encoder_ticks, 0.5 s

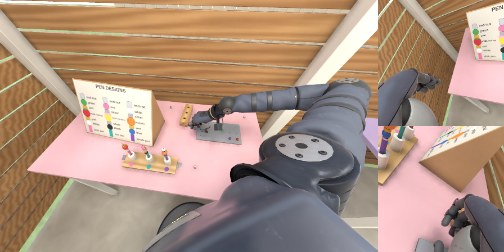R joints 60 86 -88 123 71 -31 2, 409 -304 86, 0 1 -100, 78 63 1, 14, tips 17 27 107, 17 67 108, 6 43 74, -10 40 66, -21 39 60. L joints 102 76 -60 116 87 -98 38, 444 354 442, 0 0 -100, -100 0 0, 96, tips 15 12 123, 21 -106 124, 4 -106 125, -13 -107 122, -28 -104 102. Torso joints 720. Base. Head -34 52. Camera 112 -42 625, 51 -35 -79, -56 -83 0
2734,3029,1047,3448,2858,1697,2074,14,17,27,107,17,67,108,6,43,74,-10,40,66,-21,39,60,3211,2915,1366,3364,3043,935,2479,96,15,12,123,21,-106,124,4,-106,125,-13,-107,122,-28,-104,102,720,0,0,2048,1660,2637

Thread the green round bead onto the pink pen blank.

2662,3143,1015,3351,2990,1839,1959,14,18,26,107,17,67,108,6,43,74,-10,40,66,-21,39,60,3211,2915,1366,3364,3042,935,2479,96,15,12,123,21,-106,124,4,-106,125,-13,-107,122,-28,-104,102,720,0,0,2048,1660,2637
